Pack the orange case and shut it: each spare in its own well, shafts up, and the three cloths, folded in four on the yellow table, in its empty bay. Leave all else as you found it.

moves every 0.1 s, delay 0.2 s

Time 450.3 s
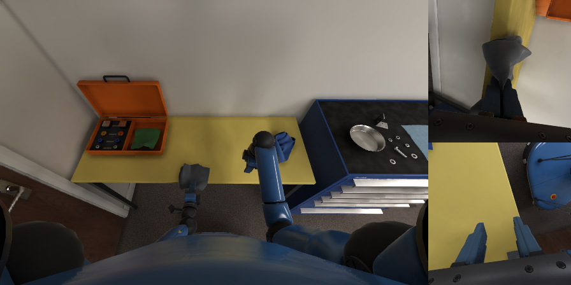C557 R542696344490599502483500401045e555652264 L475720333500537593500407537008e433651231 E500557

L499489488494500500500
L498489488493500500500
L498490489491500500500
L499490490489500500500
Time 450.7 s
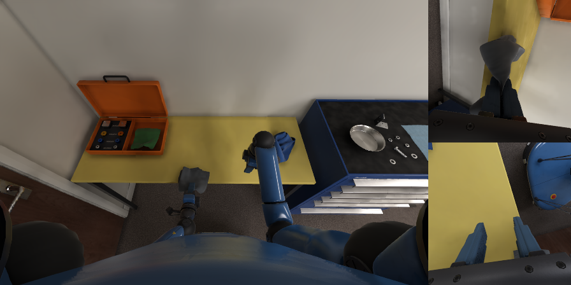C557 R542696344490599502483500401045e555652265 L475716328500545589500411545008e428649226 E500557

L499489490488499500500
L499488490488500500500
L499489489488500500500
L500489489488500500500
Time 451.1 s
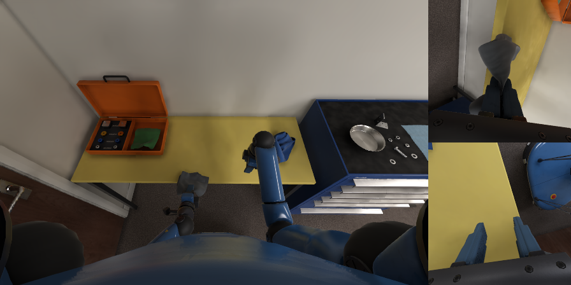C557 R542696344490599502483500401045e555652264 L474711323499560580500420560008e424646222 E500557

L500489489488500500500
L499490490488500500500
L499491491488500500500
L500493493488500500500
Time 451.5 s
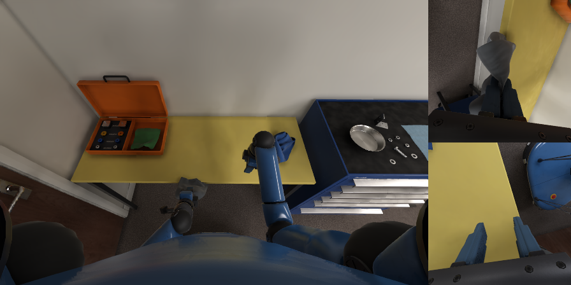C557 R542696344490599502483500401045e555652265 L474706318500573568500432573008e424645219 E500557

L500497496489500500500
L500500499489500500500
L500502501489500500500
L500504502490500500500
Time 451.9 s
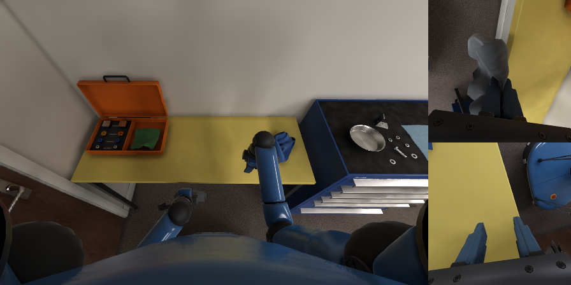C557 R542696344490599502483500401045e555652265 L474704316500584554500446584008e427646219 E500557

L500504502491500500500
L500502501
hold
hold
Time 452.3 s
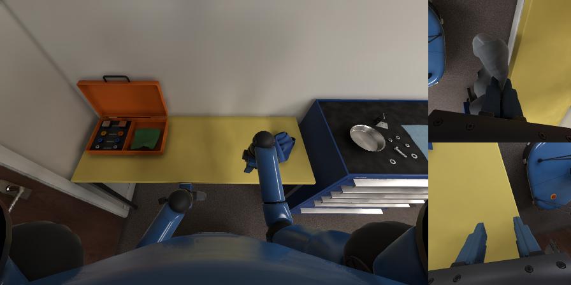C557 R542696344490599502483500401045e555652264 L474705316500591541500459591008e434649222 E500557

hold
hold
L500500500499500500500
hold
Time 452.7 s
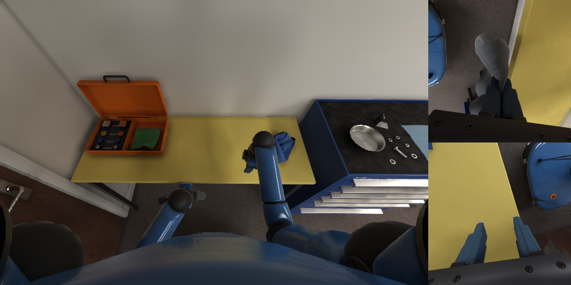C557 R542696344490599502483500401045e555652265 L474706316500591541500459591008e434649223 E500557

hold
hold
hold
hold
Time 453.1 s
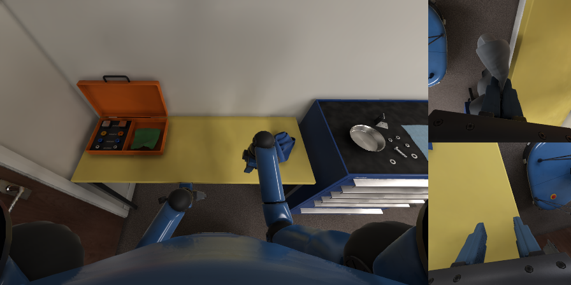C557 R542696344490599502483500401045e555652264 L474706316500591540500460591008e434649223 E500557

hold
hold
hold
hold
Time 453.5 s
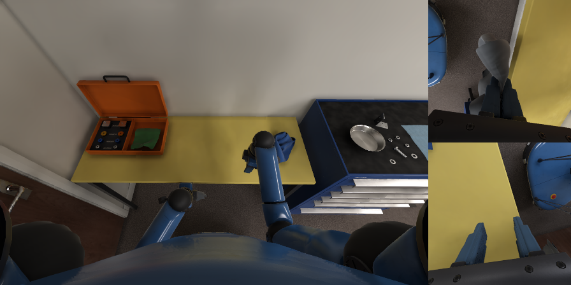C557 R542696344490599502483500401045e555652264 L474706316500591541500459591008e435649223 E500557

hold
hold
hold
hold
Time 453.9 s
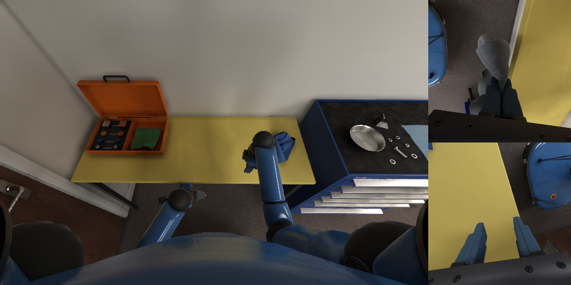C557 R542696344490599502483500401045e555652264 L474706316500591541500459591008e435649223 E500557

hold
L500501505498500500500
L500503511495500500500
L500504514494500501500
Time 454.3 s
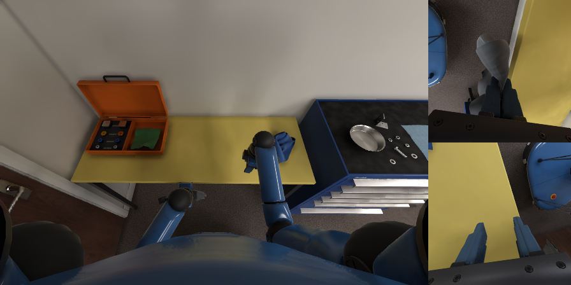C557 R542696344490599502483500401045e555652264 L474706316500592540500460592008e435649223 E500557

L500504514494500501500
L500505514493500500500
L500504514493500500500
L500503513493500500500
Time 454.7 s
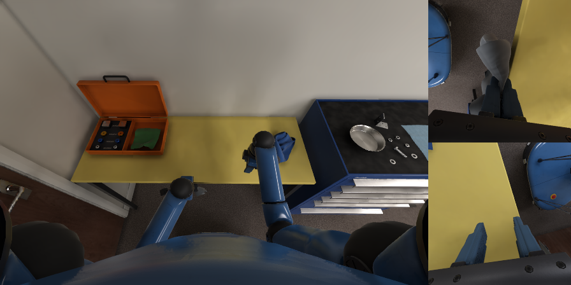C557 R542696344490599502483500401045e555652264 L474708322500595532500468595008e440651230 E500557

L500504513493500500500
L500504513493500500500
L500504513493500500500
L500504514493500500500
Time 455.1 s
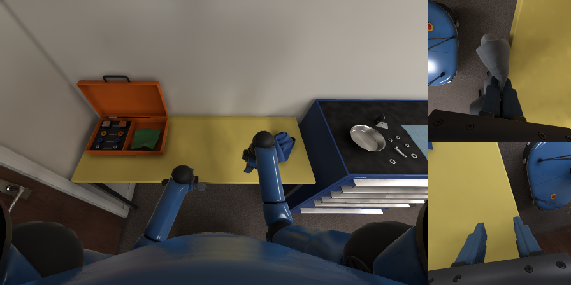C557 R542696344490599502483500401045e555652265 L474709328500597523500477597008e446653240 E500557

L500504513493500500500
L500504513492500500500
L500504513492500500500
L500504514493500500500
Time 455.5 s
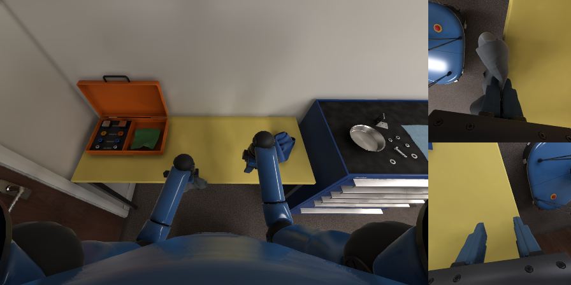C557 R542696344490599502483500401045e555652264 L474712335500599510500490599008e450654251 E500557

L500504514493500501500
L501503514494500500500
L500502514495500500500
L500502514496500500500
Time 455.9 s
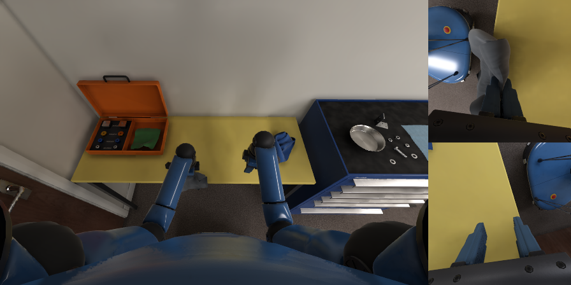C557 R542696344490599502483500401045e555652264 L474714341500600499500501600007e453652263 E500557

L500502514496500500500
L500503514496500500500
L500502515496500500500
L500502515495500500500
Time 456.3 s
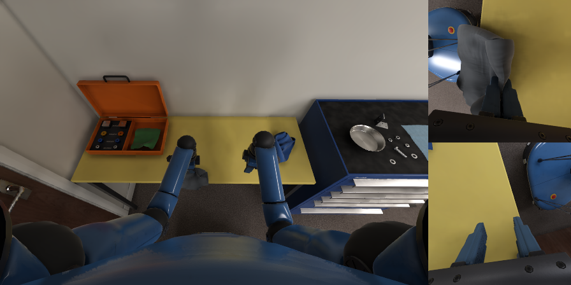C557 R542696344490599502483500401045e555652264 L474715347500600492500508600007e455650273 E500557

L500502515495500500500
L500502514496500500500
L500501514497500500500
L500501515498500500500
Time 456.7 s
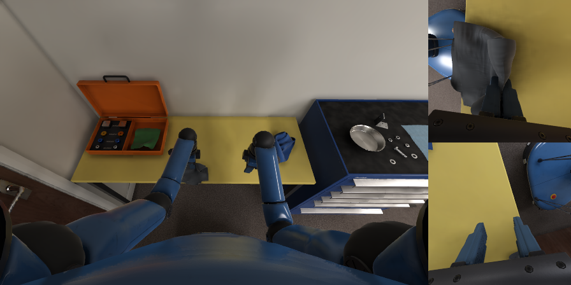C557 R542696344490599502483500401045e555652264 L474716353500599485500515599007e457646285 E500557

L500501515497500500500
L500501515497500500500
L500501516497500500500
L500502514
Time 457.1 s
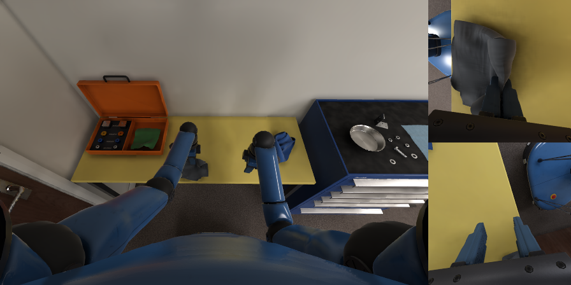C557 R542696344490599502483500401045e555652265 L474717360500598480500520598007e458640295 E500557

L500501512498500500500
L500500506
hold
hold
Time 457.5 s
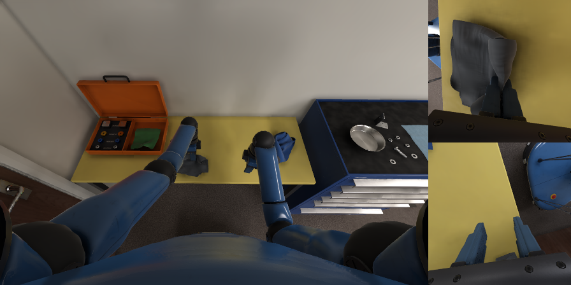C557 R542696344490599502483500401045e555652264 L474718366500597476500524597007e460631306 E500557

hold
hold
R492502501501502502500
R484504501502504504503
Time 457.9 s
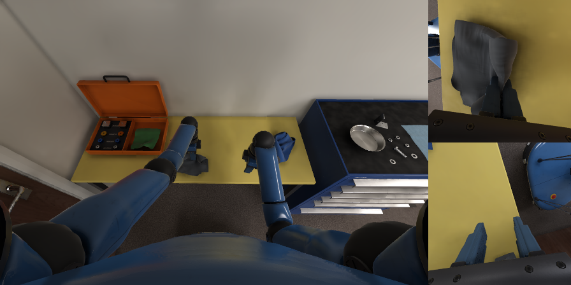C557 R542696344490599502483500401045e555652265 L474718366500597476500524597007e460631308 E500557

R477507500502506506500
R471509500503508507505
R466510501504509508500
R464510501504510509503
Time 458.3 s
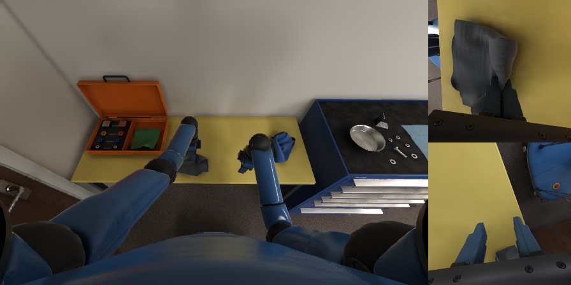C557 R534698344484598505476501403045e555652263 L474718366500597476500524597007e460631307 E500557

R463510502504510510500
R463510502505510510500
R464510501505510510500
R464510502505509510505
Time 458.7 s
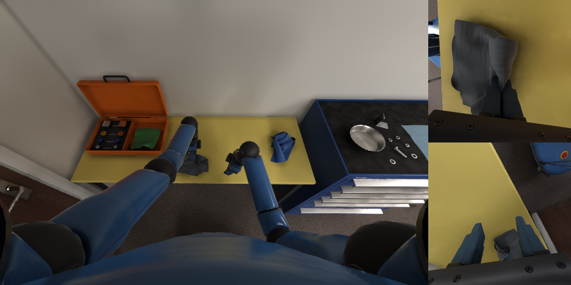C557 R518703345472595515462503408053e554653259 L474718366500597476500524597007e460631307 E500557

R463510502504509510500
R464510501504510509500
R467509501504509509500
R472508502504508508500
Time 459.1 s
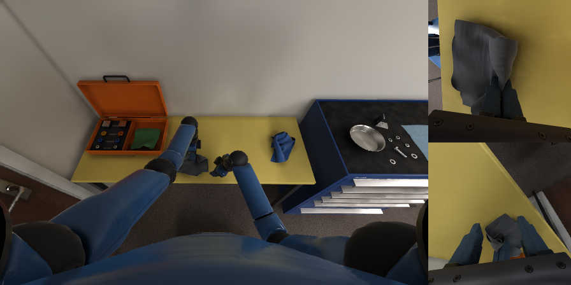C557 R504707346463590524450502414058e553653257 L474718366500597476500524597007e460631307 E500557

R479506501503506506500
R485503500502504504503
R492501500
hold
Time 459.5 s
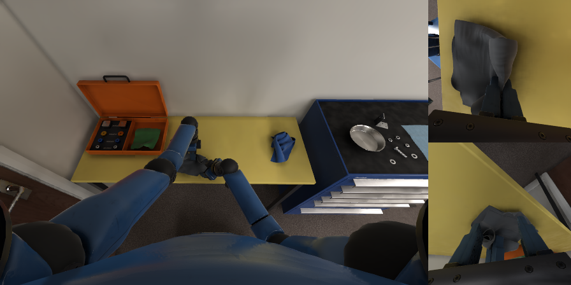C557 R490711346456583534439500421058e553653256 L474718366500597476500524597007e460631307 E500557

hold
hold
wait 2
L500494499502500500500
L500487498505500500500
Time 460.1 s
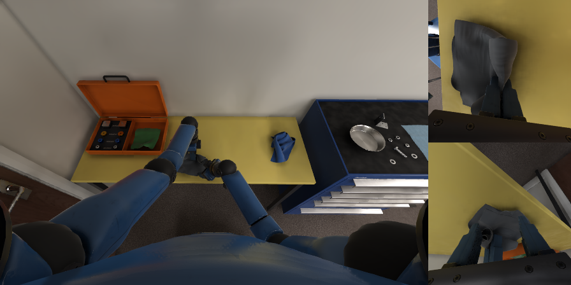C557 R489711346456583535438500421061e552653256 L474718366500597476500524597007e460631307 E500557

L500484497507500500500
L500483496507500500500
L500483496507500500500
L500483497506500500500
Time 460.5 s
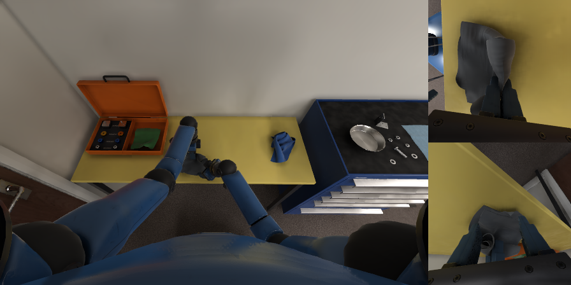C557 R489711346456583535438500421061e553653255 L474714366500598481500519598007e459637299 E500557

L500482498506500500500
L500482499505500500500
L500483499503500500500
L500483499502500500500
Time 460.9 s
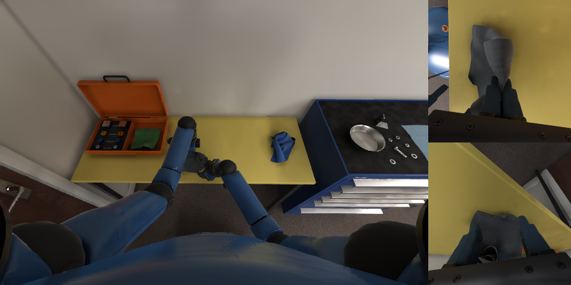C557 R489711346456583535438500421061e553653256 L474706364500600493500507600007e457643290 E500557

L501482500
L501482501501500500500
L500482502502500500500
L500482501
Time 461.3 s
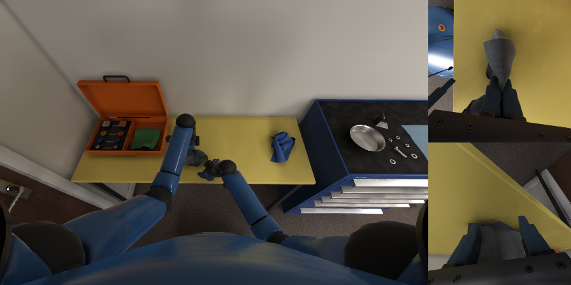C557 R489711346456583535438500421061e553653256 L474698364500600497500503600007e457644288 E500557

R500500500 L500484501501500500500
L500487501
L500493500
hold
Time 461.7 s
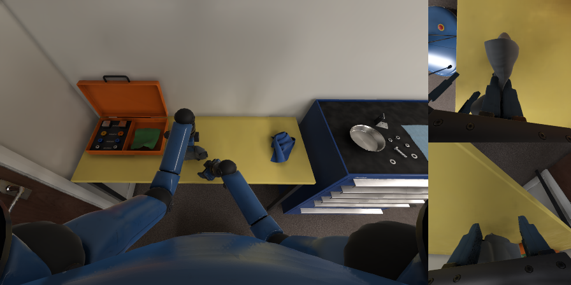C557 R489711346456583535438500421061e553653256 L474690365500600499500501600007e457644288 E500557

hold
hold
L500499500
hold
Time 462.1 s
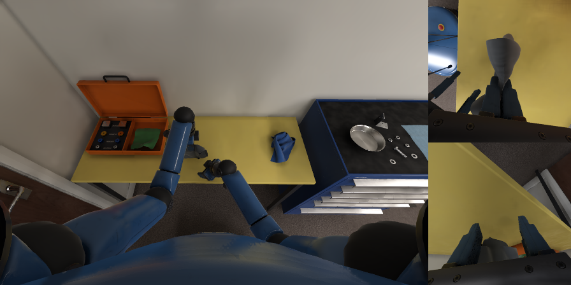C557 R489711346456583535438500421061e552653256 L474688365500600499500501600007e457644288 E500557

hold
hold
hold
hold
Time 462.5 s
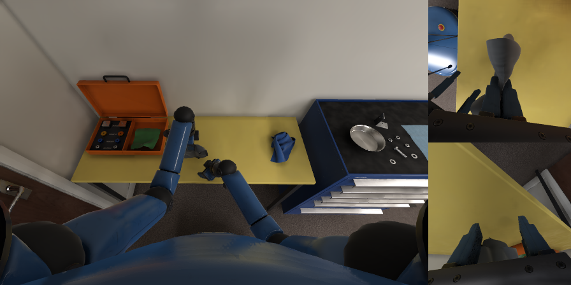C557 R489711346456583535438500421061e552653256 L474688365500600499500501600007e457644288 E500557

hold
hold
hold
R501499501501500501503
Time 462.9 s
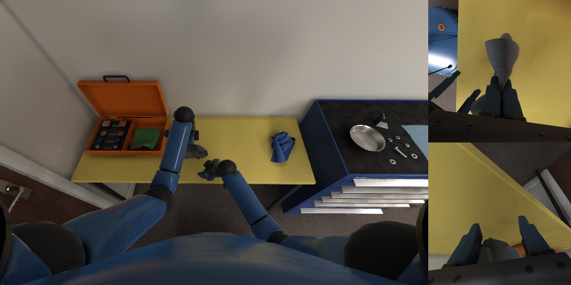C557 R489711346456583535438500421061e552653256 L474688365500600499500501600007e457644288 E500557

R505498504502498503500
R511498508503495505506
R515498512505493507500
R517497515506492509509
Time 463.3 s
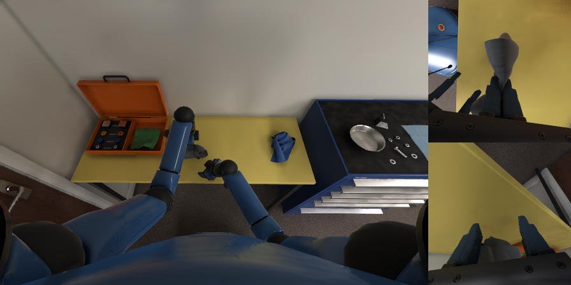C557 R490711347454581535439500421061e553653255 L474688365500600499500501600007e457644288 E500557

R516496516506492510500
R513495518506491509505 L500500500
R508496520505490509500
R504496522505491509503
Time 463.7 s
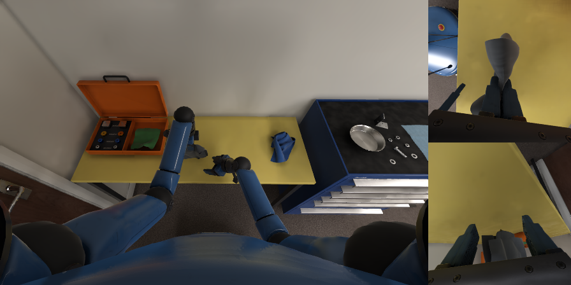C557 R497710353440571535449499414072e554653257 L474688365500600499500501600007e457644288 E500557

R503497519504492507500
R502497513503494505500
R501498507
R500499501500499501500
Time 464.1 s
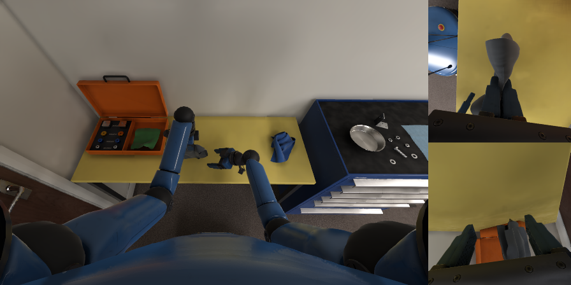C557 R500708362426560531461500408080e554651268 L474688365500600499500501600007e457644288 E500557

hold
hold
hold
hold
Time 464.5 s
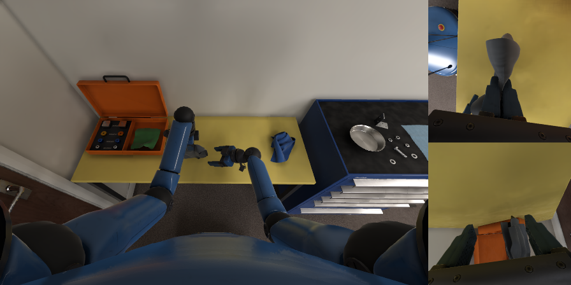C557 R500708364424558529464500407080e554651271 L474688365500600499500501600007e457644288 E500557

hold
R500500500
hold
hold
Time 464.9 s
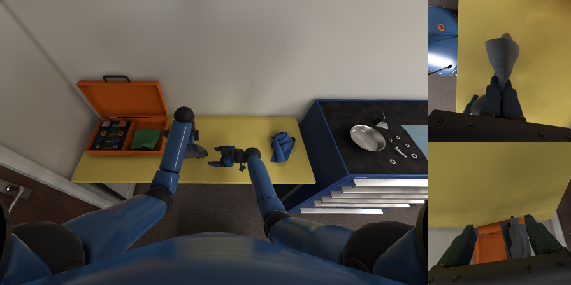C557 R500708364424558529464500407080e554651271 L474688365500600499500501600007e457644288 E500557

hold
hold
R498499500499496497490
R495498501499491494478
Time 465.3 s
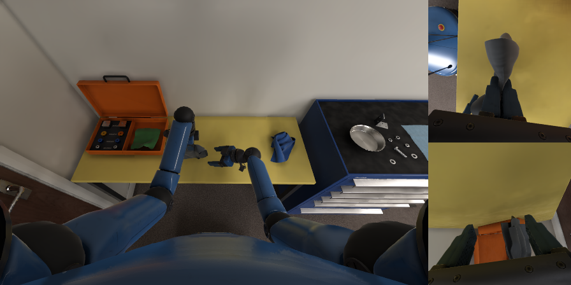C557 R500708364424558529464500407080e554651271 L474688365500600499500501600007e457644288 E500557

R493497502499488493500
R493497502498488493474
R494497501498489493500
R495497501499491495500
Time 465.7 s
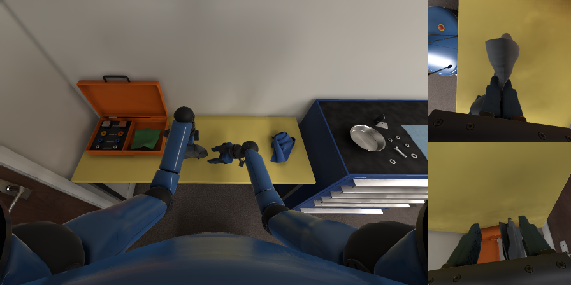C557 R498707365426565518477501403054e552649276 L474688365500600499500501600007e457644288 E500557

R497498500499495497500
hold
hold
hold
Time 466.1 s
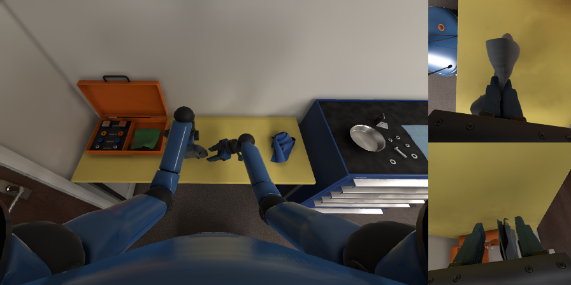C557 R496706365429570509488500401050e551647283 L474688365500600499500501600007e457644288 E500557

hold
R504499501499502496500 L499501507
R509498501498504491500 L498503514501500500500
R511498502498504489500 L497505514
R511498502498504488500 L497506510
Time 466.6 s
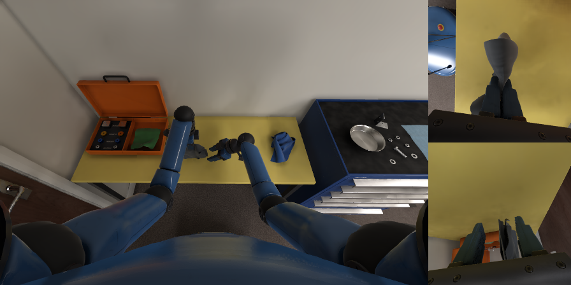C557 R497706365432573509486500401050e550647283 L473689367500600500500500600007e457643289 E500557

R509497501498504489500 L498509503502500500500
R508498500499504491500 L499512496504500500500
R505499500 L500512490505500500500
R501499500500501498500 L500511487506500500500
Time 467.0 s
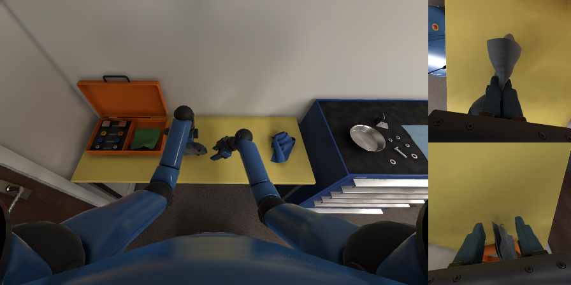C558 R502705366446583511479500402050e550647281 L472693370500600502500498600007e457642292 E500557

L500510485509500500500
L500508485512500500500
L500507484513500500500
L500506484512500500500
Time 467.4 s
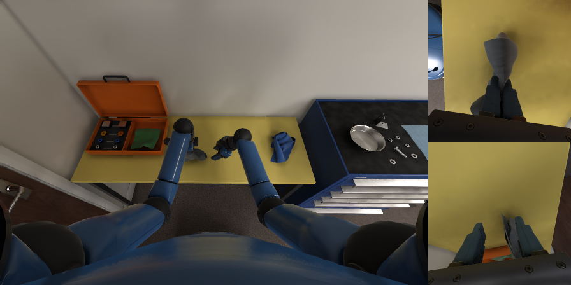C557 R502705366449585512478500403050e549647281 L472698364500599513500487599007e456647281 E500557

L500506484513500500500
L500506484513500500500
L500507485513499500500
L500508486513500500500
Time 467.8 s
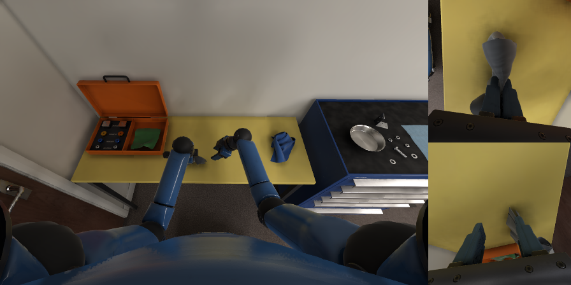C557 R502705366449585512478500402050e549647281 L473700357500595532500468595007e453652264 E500557

L500509487513500500500
L500509487513500500500
L500509486513500500500
L500510486514500500500
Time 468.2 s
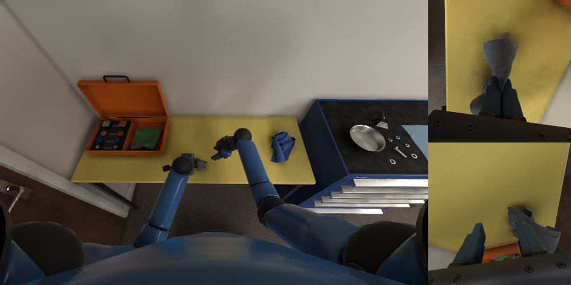C557 R502705366449585512478500402050e549647281 L473704351500586550500450586007e449654248 E500557

L500509486514500500500
L500509486513500500500
L500509487512500500500
L499509489512500500500
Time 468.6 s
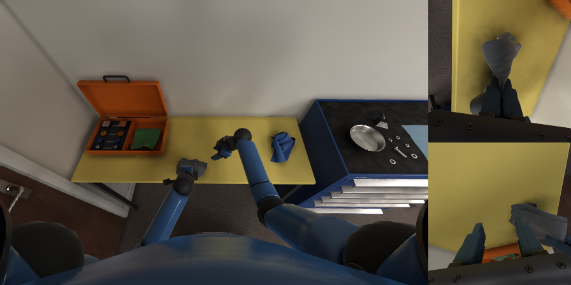C557 R502705366449585512478500402050e549647281 L472708345499574567500433574007e443652234 E500557

L499509491511500500500
L500508491510500500500
L500507492509500500500
L500508492509500500500
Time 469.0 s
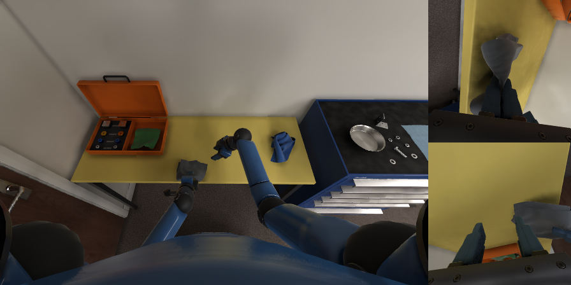C557 R502705366449585512478500402050e549647281 L472712341499563578500422563007e438651228 E500557

L500508492509500500500
L500508492509500499500
L500508493508500500500
L500507493508500500500
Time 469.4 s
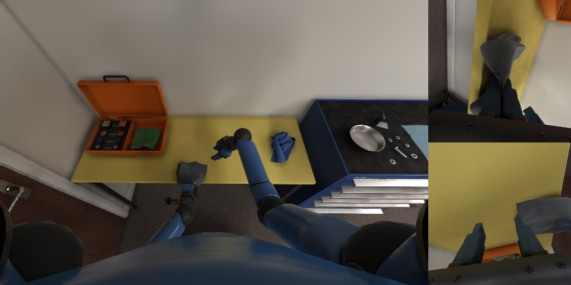C557 R502705366449585512478500402050e549647281 L472716337499550587500413550007e435650226 E500557

L500507493509500500500
L500506493508500500500
L501503496505500499500
hold
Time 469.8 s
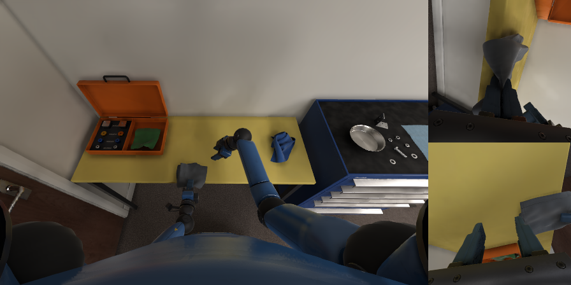C557 R502705366449585512478500403050e549647281 L472719334499539592500408539007e433650228 E500557

hold
hold
R494502499499498497500
R488504499499497493496
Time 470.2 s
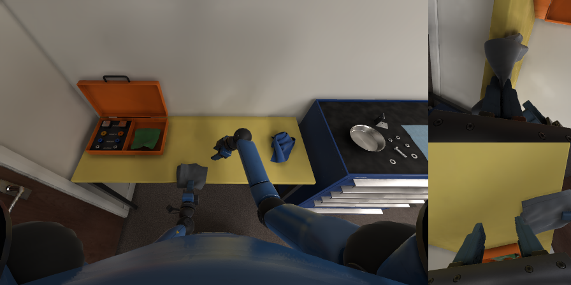C557 R502705366449585512478500402050e549647281 L473720333500536593499407536007e433650229 E500557

R483505500499496490500
R479505500498496488493
R478506499498496487500
R479506499498495488500
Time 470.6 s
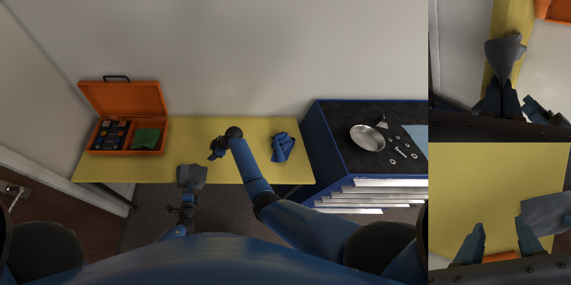C557 R496707366459591508483501401047e546646284 L473720333500536593500407536007e433650229 E500557

R479506500498495488500
R480505500498496488497 L500499500
R484504500499497490500
R488503500499497493500
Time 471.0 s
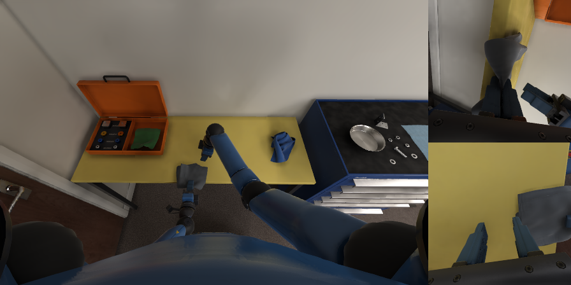C557 R487710366476597503490500401040e536640292 L473720333500536593500407536007e433650229 E500557

hold
hold
hold
hold
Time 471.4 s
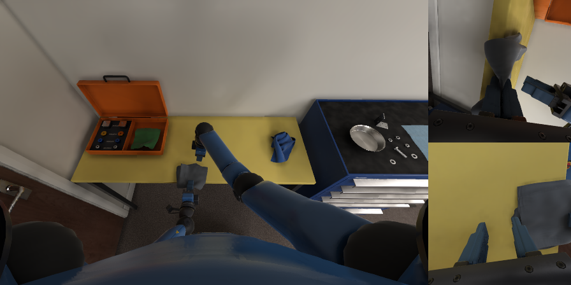C557 R483711366485599501493500400040e530635297 L473720333500536593499407536007e433650228 E500557

R495504499500498496500
R489510499500497492500
R487512499500496491500
R488512499500496491500
